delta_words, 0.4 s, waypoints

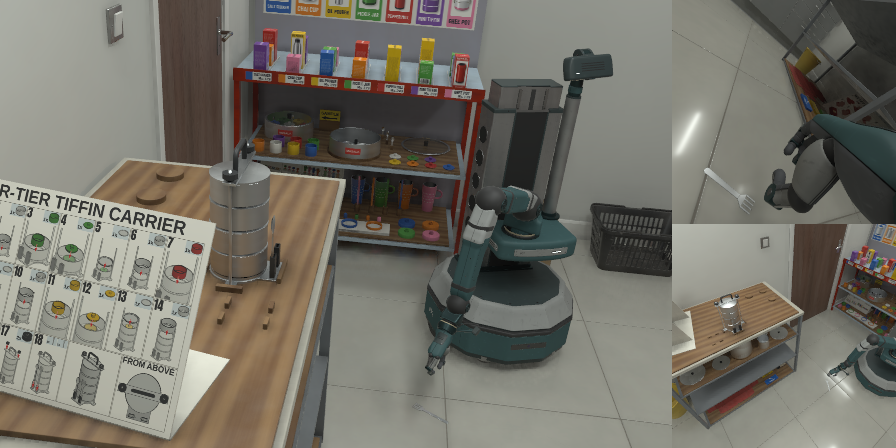R 418 1449 1863, -4 100 -5, -61 -7 -79, 15, tips 17 26 106, 17 68 108, 6 43 74. Base. Camera 1620, 3 45 90, 100 -6 0

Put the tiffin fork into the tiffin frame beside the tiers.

R left 1 down 164 near 6 tipaway 0 open 1t500500500i500500500m500500500 B500500500
